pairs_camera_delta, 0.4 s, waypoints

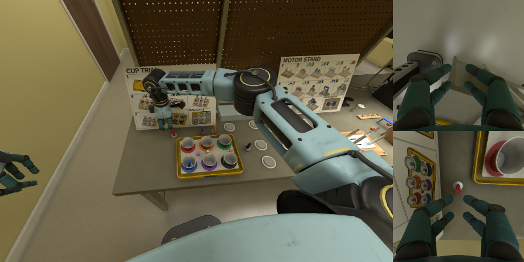R -135 -27 626, 0 62 79, 15 78 -61, 17, tips 19 -16 131, 19 16 131, -19 17 131, -19 -17 131. L -509 143 401, 0 61 79, -47 -70 54, 24, tips 19 20 131, 19 -20 131, -19 -20 131, -19 20 131. Base. Head -18 52. Camera 567, 0 -61 -79

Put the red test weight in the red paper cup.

R: position x=+2 y=+20 z=+29 grip=+6 thumb thumb_x=+0 thumb_y=-3 thumb_z=+0 index index_x=+0 index_y=+3 index_z=+0 middle middle_x=+0 middle_y=+3 middle_z=+0 ring ring_x=+0 ring_y=-3 ring_z=+0 | L: position x=+0 y=+0 z=+0 middle middle_x=+0 middle_y=+0 middle_z=+0 ring ring_x=+0 ring_y=+0 ring_z=+0
